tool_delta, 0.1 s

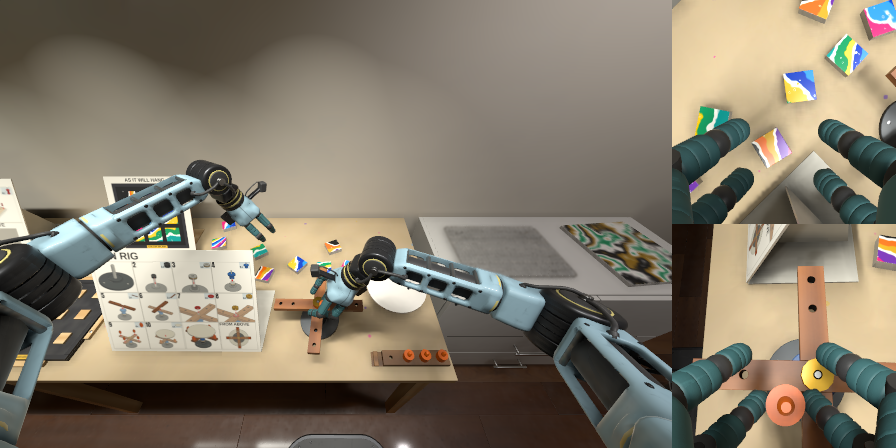R -41 531 276, -56 83 1, 1 0 100, 39, tips 19 -28 131, 19 28 131, -19 19 134, -19 -18 133. L -220 465 474, 24 94 24, 70 0 -71, 42, tips 19 29 131, 19 -29 131, -19 -28 131, -19 28 131. Base. Head 0 43. Camera 698, 0 68 73, 100 0 0

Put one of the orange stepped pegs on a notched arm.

R554517543500500498501t500500500i500500500m500489497r500511497 L500500500t500500500i500500500m500500500r500500500 B500500500
